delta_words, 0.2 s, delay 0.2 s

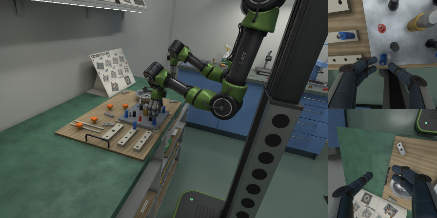R 98 356 1358, 2 94 34, -5 34 -94, 42, tips 0 -30 145, 12 29 147, -12 29 147. L 12 470 955, -3 100 -7, 46 8 88, 23, tips 0 21 145, 12 -20 146, -12 -20 147. Base. Camera 560, 5 41 91, 99 -12 0

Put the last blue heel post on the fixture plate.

R right 0 open 1t500500500i500501500m500501500 L left 69 up 31 near 45 tipaway 3 ccw 14 tipright 1 open 6t500503500i500497500m500497500 B500500500
